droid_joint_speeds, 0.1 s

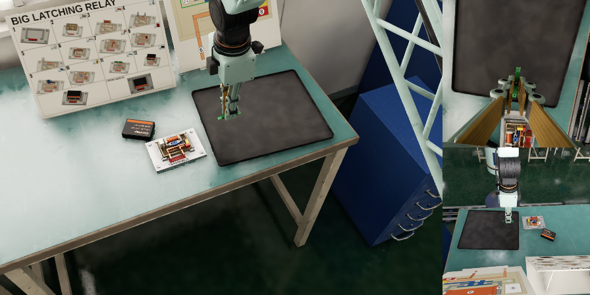R joints -4 52 98 -2 30 98, 845 52 82, 0 -1 -100, -100 4 -1, 9. Torso joints 236. Camera 134 393 975, 54 -24 -81, -38 -92 2

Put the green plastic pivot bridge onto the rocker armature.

[-0.35, 0.02, -0.05, -0.04, 0.03, 0.32, 0.96, 0.000]
